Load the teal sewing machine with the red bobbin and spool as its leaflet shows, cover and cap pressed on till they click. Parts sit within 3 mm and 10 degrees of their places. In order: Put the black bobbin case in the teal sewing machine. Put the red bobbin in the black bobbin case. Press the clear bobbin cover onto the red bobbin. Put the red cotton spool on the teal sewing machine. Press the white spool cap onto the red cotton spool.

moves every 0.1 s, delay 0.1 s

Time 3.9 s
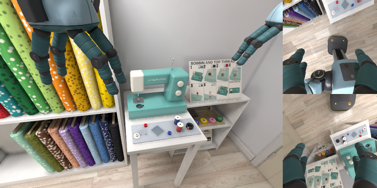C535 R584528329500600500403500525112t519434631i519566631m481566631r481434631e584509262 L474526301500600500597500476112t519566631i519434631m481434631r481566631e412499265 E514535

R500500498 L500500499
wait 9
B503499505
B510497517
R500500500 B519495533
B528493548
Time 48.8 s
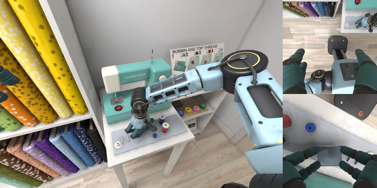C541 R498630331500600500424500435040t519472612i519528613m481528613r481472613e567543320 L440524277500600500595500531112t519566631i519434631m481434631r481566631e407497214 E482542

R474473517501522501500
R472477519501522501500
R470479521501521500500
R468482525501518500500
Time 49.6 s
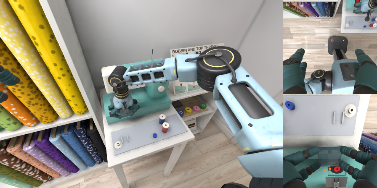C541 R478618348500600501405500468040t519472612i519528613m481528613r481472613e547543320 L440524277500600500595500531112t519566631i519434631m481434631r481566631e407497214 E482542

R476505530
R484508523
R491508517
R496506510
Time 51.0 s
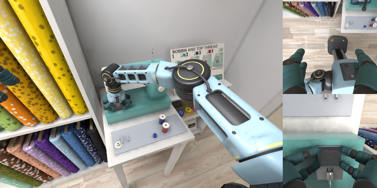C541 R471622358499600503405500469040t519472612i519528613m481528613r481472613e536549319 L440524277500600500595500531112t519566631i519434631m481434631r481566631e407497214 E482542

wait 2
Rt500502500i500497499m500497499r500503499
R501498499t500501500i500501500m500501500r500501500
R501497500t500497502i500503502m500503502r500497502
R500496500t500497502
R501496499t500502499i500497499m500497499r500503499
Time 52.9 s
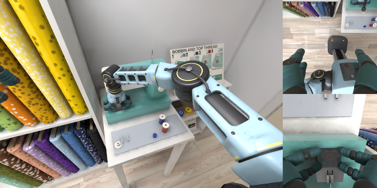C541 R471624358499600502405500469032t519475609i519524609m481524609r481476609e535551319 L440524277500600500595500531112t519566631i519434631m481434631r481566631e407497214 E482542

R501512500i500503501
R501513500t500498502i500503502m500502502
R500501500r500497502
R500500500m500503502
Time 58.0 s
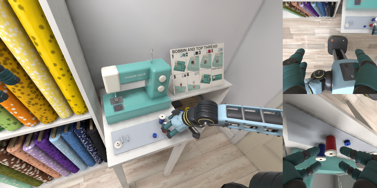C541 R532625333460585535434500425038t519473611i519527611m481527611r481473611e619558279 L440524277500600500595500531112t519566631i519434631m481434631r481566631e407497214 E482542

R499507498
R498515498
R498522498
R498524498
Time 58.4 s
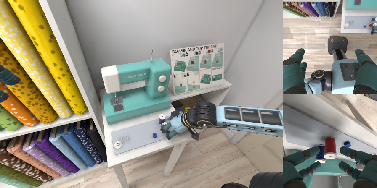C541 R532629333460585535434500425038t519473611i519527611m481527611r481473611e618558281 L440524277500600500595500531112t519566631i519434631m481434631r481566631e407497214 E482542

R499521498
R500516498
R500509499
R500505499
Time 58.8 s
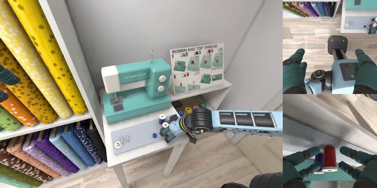C541 R531634333460585535434500425038t519473611i519527611m481527611r481473611e617558283 L440524277500600500595500531112t519566631i519434631m481434631r481566631e407497214 E482542

hold
hold
hold
Rt500504498i500496498m500496498r500504498
Rt500510498i500490498m500490498r500510498
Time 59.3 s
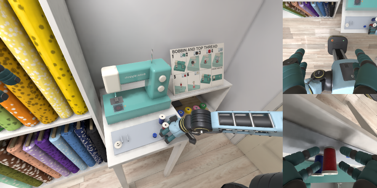C541 R531635333460585535434500425036t519474611i519526611m481526611r481474610e617558284 L440524277500600500595500531112t519566631i519434631m481434631r481566631e407497214 E482542

Rt500510498i500490498m500490498r500510498
Rt500506499i500494499m500494499r500506499
Rt500500499i500499499m500498499r500502499
Rt500501499i500498498m500496497r500505497
Rt500503497i500495496m500492495r500508495
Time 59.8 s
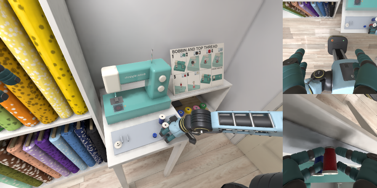C541 R531635333460585535434500425019t519482609i519518609m481521610r481479610e617558284 L440524277500600500595500531112t519566631i519434631m481434631r481566631e407497214 E482542

Rt500506496i500491494m500488492r500512492
Rt500504497i500493496m500489493r500511493
Rt500502499i500496498
Ri500499500
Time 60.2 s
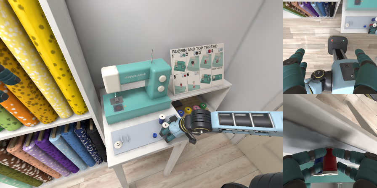C541 R531635333460585535434500425007t519487606i519510604m481520609r481480609e617558284 L440524277500600500595500531112t519566631i519434631m481434631r481566631e407497214 E482542

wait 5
R500489499
R500476501
R499458504500502501500
R497444507500504501500
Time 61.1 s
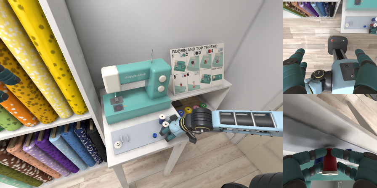C541 R531632333460585535434500425006t519487606i519510604m481520609r481480609e617558282 L440524277500600500595500531112t519566631i519434631m481434631r481566631e407497214 E482542

R495435512500507501500
R494431517500509500500
R493430522500511500500
R491431526500513500500
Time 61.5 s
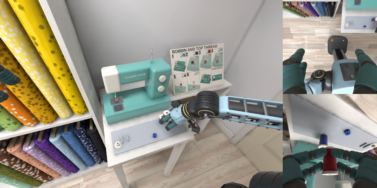C541 R530610338463585538428499431006t519487606i519510604m481520609r481480609e618556282 L440524277500600500595500531112t519566631i519434631m481434631r481566631e407497214 E482542

R490432529501514501500
R489433532501515501500
R488434535501516501500
R487436537501516501500
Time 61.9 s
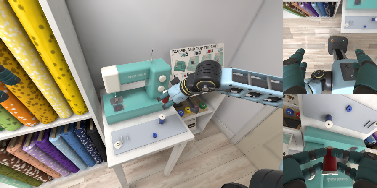C541 R528588348469584544418499443006t519487606i519510604m481520609r481480609e612548291 L440524277500600500595500531112t519566631i519434631m481434631r481566631e407497214 E482542

R486438539501515501500e469467530
R486440541502515501500e466465527
R486441543502514501500
R485443545502512500500
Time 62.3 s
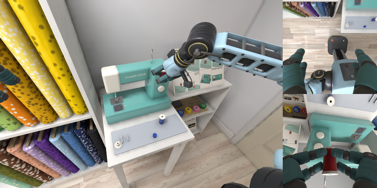C541 R523568361476584549409498458006t519487606i519510604m481520609r481480609e601537301 L440524277500600500595500531112t519566631i519434631m481434631r481566631e407497214 E482542

R484445548502509500500
R484449549502507500500
R485458548
R487468544
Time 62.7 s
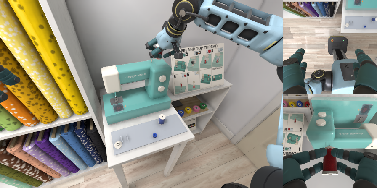C541 R519551377481584551405499468006t519487606i519510604m481520609r481480609e587528308 L440524277500600500595500531112t519566631i519434631m481434631r481566631e407497214 E482542

R489481535
R492492526
R496499515
hold
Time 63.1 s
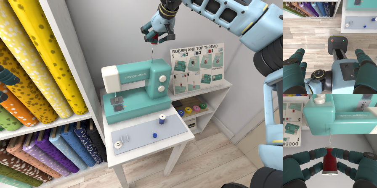C541 R515545388482584552405499469006t519487606i519510604m481520609r481480609e577526311 L440524277500600500595500531112t519566631i519434631m481434631r481566631e407497214 E482542

hold
hold
hold
hold
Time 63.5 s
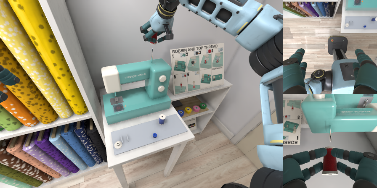C541 R515545390482583553405499469006t519487606i519510604m481520609r481480609e577526312 L440524277500600500595500531112t519566631i519434631m481434631r481566631e407497214 E482542

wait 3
R501501499
R500503498499500500500
R500504498
R499505497498500499500
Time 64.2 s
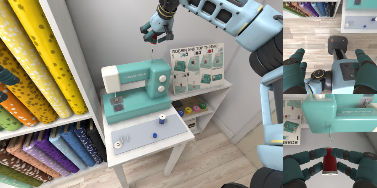C541 R515545390482583553405499469006t519487606i519510604m481520609r481480609e577526312 L440524277500600500595500531112t519566631i519434631m481434631r481566631e407497214 E482542

R499506497498500499500
R499506497498500499500
R500506498
R500506498499500500500
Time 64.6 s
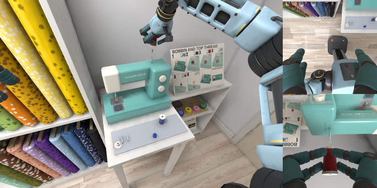C541 R515548389483584551405499469006t519487606i519510604m481520609r481480609e577527312 L440524277500600500595500531112t519566631i519434631m481434631r481566631e407497214 E482542

R500506498
R500506498
R500506498
R500506499
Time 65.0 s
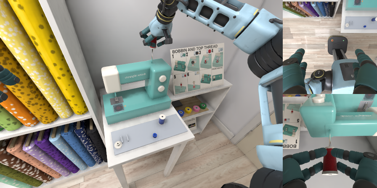C541 R515550389483585550405499469006t519487606i519510604m481520609r481480609e578528312 L440524277500600500595500531112t519566631i519434631m481434631r481566631e407497214 E482542

R500505499
R500504499
R500503499
hold
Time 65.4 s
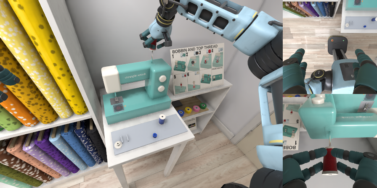C541 R515552389483585550405499469006t519487606i519510604m481520609r481480609e578529312 L440524277500600500595500531112t519566631i519434631m481434631r481566631e407497214 E482542

hold
hold
R500505498
R500511498
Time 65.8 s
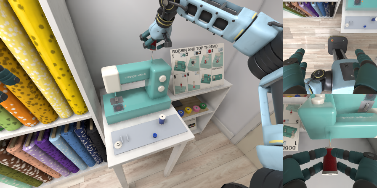C541 R515553389483585550405499469006t519487606i519510604m481520609r481480609e578529312 L440524277500600500595500531112t519566631i519434631m481434631r481566631e407497214 E482542

R500518499
R500523499
R500527499e505506501
R500528499
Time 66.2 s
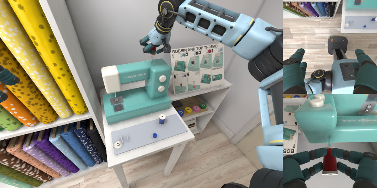C541 R514560389483585550405499469006t519487606i519510604m481520609r481480609e580531313 L440524277500600500595500531112t519566631i519434631m481434631r481566631e407497214 E482542

R500526498500500499500
R500522498
R500516499
R500511499
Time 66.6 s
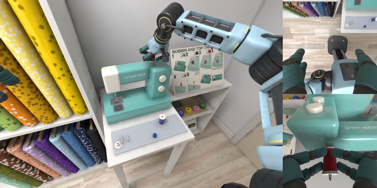C541 R514568389483585550405500469006t519487606i519510604m481520609r481480609e582533313 L440524277500600500595500531112t519566631i519434631m481434631r481566631e407497214 E482542

R500506499t500497502i500504503m500493497r500507497
Rt500490505i500512506m500501501r500499501
Rt500486506i500517508m500507503r500493503
Rt500488504i500514506m500508503r500492503
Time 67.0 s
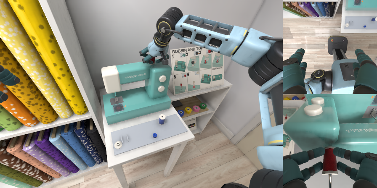C541 R514569389483585550405500469025t519478611i519519609m481522610r481478610e582534313 L440524277500600500595500531112t519566631i519434631m481434631r481566631e407497214 E482542

Ri500509503m500508503r500492503
Rm500503501r500496501
Rr500499500
hold
hold
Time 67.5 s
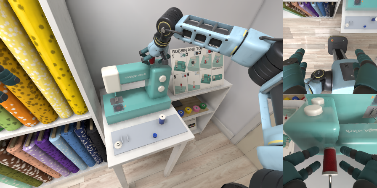C541 R514569389483585550405500469040t519472612i519528612m481528613r481472612e582534313 L440524277500600500595500531112t519566631i519434631m481434631r481566631e407497214 E482542

R502496488
R504493477
R503494462
R499499451t500503497i500497497m500497497r500503497
R492509443t500509497i500491497m500491497r500509497
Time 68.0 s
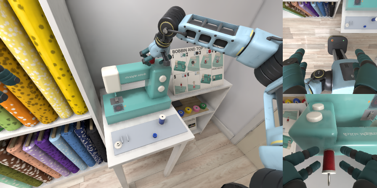C541 R515568381483585550405500469039t519472612i519528612m481528612r481472612e587534310 L440524277500600500595500531112t519566631i519434631m481434631r481566631e407497213 E482542

R484518439499499500500t500510497i500491497m500491497r500509497
R478527440499497500500t500499500i500500499m500500499r500500499
R473534442499493500500t500504498i500495497m500494497r500506497e501503500
R470539445498484500500t500502500i500497499m500497499r500503499e499505502
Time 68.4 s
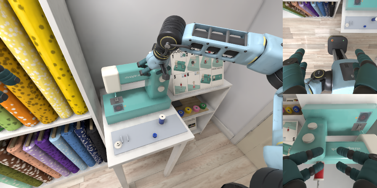C541 R511573365483585551405500468025t519480609i519521609m481521610r481479609e591535308 L440524277500600500595500531112t519566631i519434631m481434631r481566631e407497214 E482542

R468542448497475499500t500506498i500493497m500493497r500507497
R466544450497467499500t500506497i500491496m500492496r500508496
R466547453497461498500t500501500i500499500m500499500r500501500
R465548456497457498500t500498502i500502503m500502503r500498503
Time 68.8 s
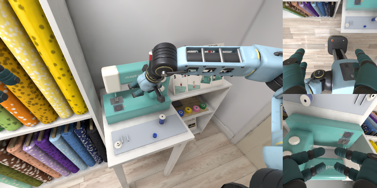C541 R499588346471586543418501443012t519485607i519514606m481514606r481486606e590538310 L440524277500600500595500531112t519566631i519434631m481434631r481566631e407497214 E482542

R464549458497454498500m500503503r500497503
R463549459497454498500t500499501i500502502e480517514
R462550461498454497500e471517517
R461550462499457498500e464519518
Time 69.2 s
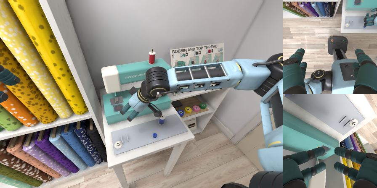C541 R487604333458588522455501411017t519483609i519517609m481517609r481483609e584544315 L440524277500600500595500531112t519566631i519434631m481434631r481566631e407497214 E482542

R461550464499460498500e459521518
R462549466499467499500
R465545469500475499500
R472537475500485500500
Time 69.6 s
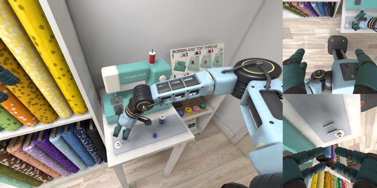C541 R476618323456590504492500400018t519483609i519517609m481517609r481483609e574549319 L440524277500600500595500531112t519566631i519434631m481434631r481566631e407497214 E482542

R479527480
R488517488
R494508493
hold
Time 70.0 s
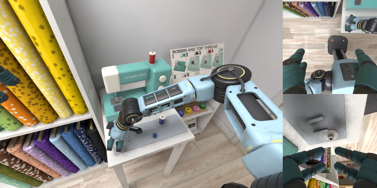C541 R468629315456590498505500400018t519483609i519517609m481517609r481483609e564555321 L440524277500600500595500531112t519566631i519434631m481434631r481566631e407497214 E482542

hold
hold
R500505500500499500500
R501512500
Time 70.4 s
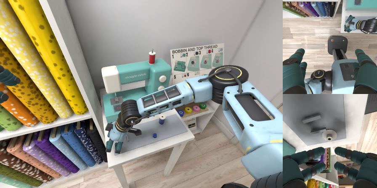C541 R468630315456590498505500400018t519483609i519517609m481517609r481483609e564555321 L440524277500600500595500531112t519566631i519434631m481434631r481566631e407497214 E482542

R501517500
R501519500
R500516500
R501512499
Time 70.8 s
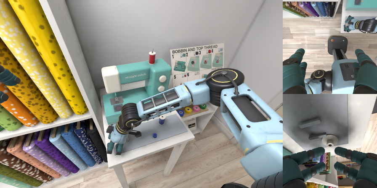C541 R468636315456590497506500400018t519483609i519517609m481517609r481483609e563558321 L440524277500600500595500531112t519566631i519434631m481434631r481566631e407497214 E482542

R501507499
hold
hold
hold
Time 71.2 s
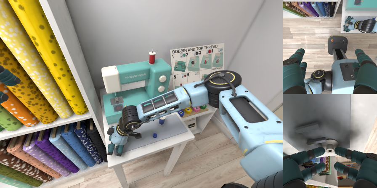C541 R468638315456590497506500400018t519483609i519517609m481517609r481483609e563559321 L440524277500600500595500531112t519566631i519434631m481434631r481566631e407497214 E482542

Rt500505500i500495500m500495500r500505500
hold
Rt500505500i500495500m500495500r500505500
Rt500499500i500500499m500495500r500505500
Rt500499499i500500499m500495500r500505500
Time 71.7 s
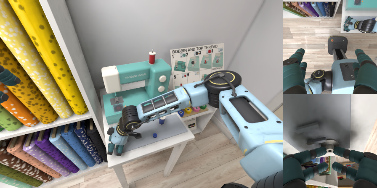C541 R468638315456590497506500400011t519487610i519514610m481511609r481489609e563559321 L440524277500600500595500531112t519566631i519434631m481434631r481566631e407497214 E482542

Rm500495500r500505500
Rm500495500r500505500
Rt500501499i500498499m500499499r500501499
Rt500503498i500495497m500497497r500503497
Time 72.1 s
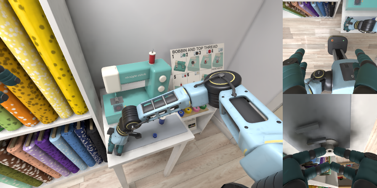C541 R468638315456590497506500400012t519486609i519514609m481507609r481493609e563559321 L440524277500600500595500531112t519566631i519434631m481434631r481566631e407497214 E482542

Rt500505497i500492495m500495494r500505494
Ri500492495m500494495r500506495
Rt500505498
hold
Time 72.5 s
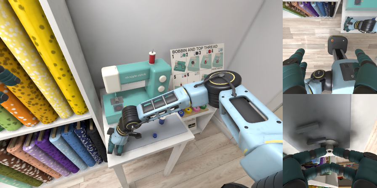C541 R468638315456590497506500400009t519487608i519512608m481506607r481494607e563559321 L440524277500600500595500531112t519566631i519434631m481434631r481566631e407497214 E482542

hold
R502490502e502493500
R505478505e507486500
R511463512500503500500e516478498
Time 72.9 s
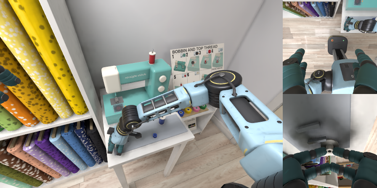C541 R468636316456590497506500400009t519487608i519512608m481506607r481494607e563559321 L440524277500600500595500531112t519566631i519434631m481434631r481566631e407497214 E482542

R518452519500506500500
R523444526500511500500
R526441530500516499500
R527442531499521499500
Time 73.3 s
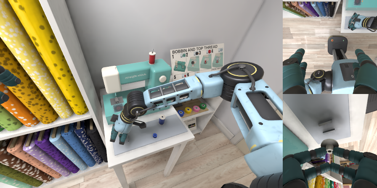C541 R475619324456590502495500400009t519487608i519512608m481506607r481494607e573549319 L440524277500600500595500531112t519566631i519434631m481434631r481566631e407497214 E482542

R526445532499523499500
R525449531499524499500
R524452530500525499500e517478489
R523454529500526499500
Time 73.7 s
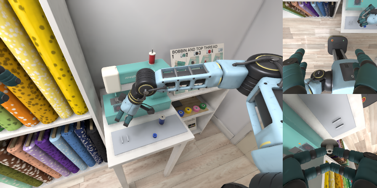C541 R483602334458590513470499405009t519487608i519512608m481506607r481494607e581542316 L440524277500600500595500531112t519566631i519434631m481434631r481566631e407497214 E482542

R523456529500526499500
R522458530499526499500
R522459530499525499500
R522459531499525499500
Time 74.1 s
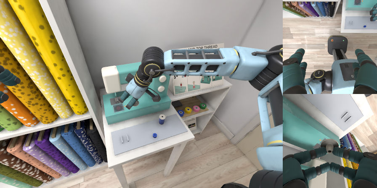C541 R489589343464590522447499416009t519487608i519512608m481506607r481494607e584538313 L440524277500600500595500531112t519566631i519434631m481434631r481566631e407497214 E482542

R522459532500526499500
R522459533500526499500
R523459535500526499500
R524457538500526499500e491482496
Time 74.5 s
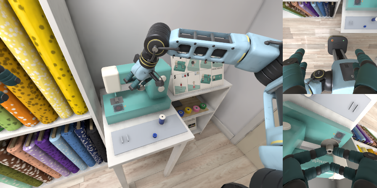C541 R498574356473591531423499437009t519487608i519512608m481506607r481494607e584532311 L440524277500600500595500531112t519566631i519434631m481434631r481566631e407497214 E482542

R525456541500525499500e488482497
R525455546500524500500e483482499
R525456550500522500500
R524459553500516500500
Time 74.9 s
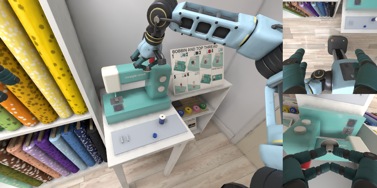C541 R506560371482591536408498460009t519487608i519512608m481506607r481494607e579526311 L440524277500600500595500531112t519566631i519434631m481434631r481566631e407497214 E482542

R523465555500511499500
R518474554
R511485549
R505496540502501500500
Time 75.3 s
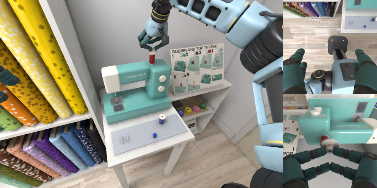C541 R512551388486592536405498468009t519487608i519512608m481506607r481494607e568524313 L440524277500600500595500531112t519566631i519434631m481434631r481566631e407497214 E482542

R500502529
R499504517
R499503508
hold
